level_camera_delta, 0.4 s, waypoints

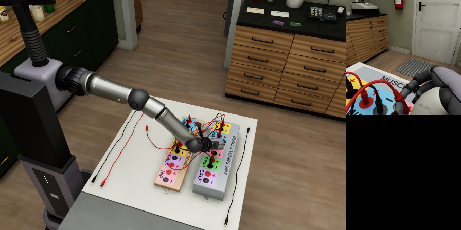R 216 1061 929, 13 67 73, 98 0 -18, 1, tips 14 28 91, 15 47 92, 6 38 53, -8 37 47. Base. Camera 1185, 0 69 72, 100 -1 0

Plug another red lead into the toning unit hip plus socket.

R502508510504500499499t502512495i503487491m500500500r500500500 B500500500
